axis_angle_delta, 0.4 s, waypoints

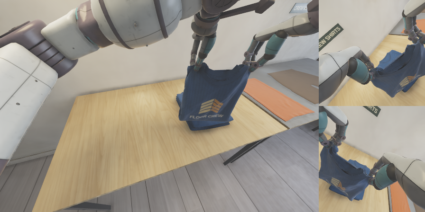R 588 -405 403, 0 0 -100, 100 3 0, 0, tips 23 52 152, 30 72 155, 6 66 152. L 624 -196 399, 0 0 -100, -97 24 0, 0, tips 21 -51 151, 30 -71 154, 6 -70 153. Base. Head -5 45. Camera 219 -7 589, 70 -6 -71, -9 -100 0

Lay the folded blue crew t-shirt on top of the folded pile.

right position: 0.7 -8.9 -1.0; rotation: 0.00 0.00 1.00 16.4; thumb: 0.1 1.9 -0.8; index: -0.1 -1.7 -0.6; middle: 0.0 -0.2 -0.1
left position: -6.1 -8.6 -1.2; rotation: 0.01 0.00 1.00 16.6; thumb: 0.3 -2.0 -0.8; index: -0.1 1.4 -0.5; middle: 0.0 0.6 -0.3
base: 0.0 0.0 0.0
